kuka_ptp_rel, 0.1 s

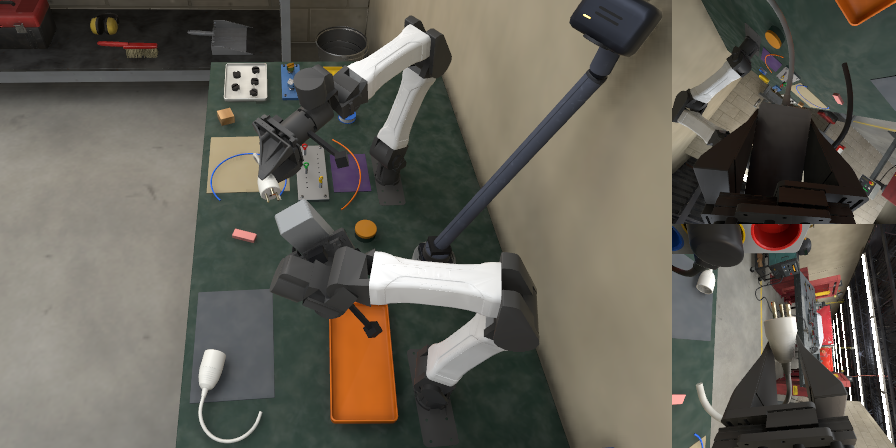R joints 36 -18 118 2 86 90, 373 -3 322, 74 63 -21, 18 12 98, 31. L joints 16 -16 116 60 31 -36, 243 109 193, -7 -88 -48, 87 18 -45, 62. Camera 345 660 1037, -10 -61 -79, -99 9 6

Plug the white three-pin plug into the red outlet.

R: PTP_REL {A1 1.80, A2 -1.52, A3 1.36, A4 -2.00, A5 1.90, A6 -0.72}
R: GRIP(20.6)
L: GRIP(51.9)
